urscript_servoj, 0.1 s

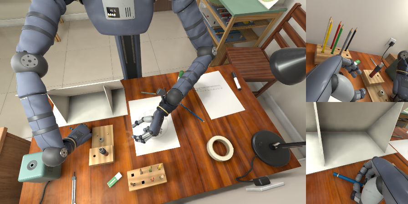R joints 73 14 -124 32 -47 94 54, 503 -243 -5, -20 -28 -94, -80 59 0, 0, tips 18 36 106, 19 54 107, 6 44 67, -10 40 60, -21 40 54. L joints 26 36 -50 97 55 -18 61, 548 29 103, 5 -90 -43, -100 -5 0, 33, tips 15 -23 124, 24 -71 125, 6 -71 125, -10 -40 66, -21 -39 60. Torso joints 690. Base. Camera 764 70 708, -50 7 -86, 9 100 3
servoj([1.2817, 0.2517, -2.1665, 0.5650, -0.8245, 1.6481, 0.9401]) # right
rq_move(255) # right
set_thumb([0.018, 0.036, 0.106]) # right
set_index([0.019, 0.054, 0.107]) # right
set_middle([0.006, 0.044, 0.067]) # right
set_ring([-0.010, 0.040, 0.060]) # right
set_little([-0.021, 0.040, 0.054]) # right
servoj([0.4481, 0.6345, -0.8696, 1.6980, 0.9523, -0.3190, 1.0665]) # left
rq_move(167) # left
set_thumb([0.015, -0.023, 0.124]) # left
set_index([0.024, -0.071, 0.125]) # left
set_middle([0.006, -0.071, 0.125]) # left
set_ring([-0.010, -0.040, 0.066]) # left
set_little([-0.021, -0.039, 0.060]) # left
set_torso([0.690])
set_base([0.000, 0.000, 0.0000])

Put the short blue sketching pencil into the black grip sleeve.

servoj([1.2946, 0.2640, -2.1663, 0.5952, -0.8251, 1.6429, 0.9529]) # right
rq_move(254) # right
set_thumb([0.018, 0.039, 0.105]) # right
set_index([0.020, 0.051, 0.105]) # right
set_middle([0.006, 0.044, 0.065]) # right
set_ring([-0.010, 0.041, 0.058]) # right
set_little([-0.021, 0.040, 0.053]) # right
servoj([0.4475, 0.6346, -0.8689, 1.6989, 0.9514, -0.3195, 1.0670]) # left
set_middle([0.006, -0.070, 0.125]) # left
set_ring([-0.010, -0.041, 0.066]) # left
set_base([0.000, 0.000, -0.0001])
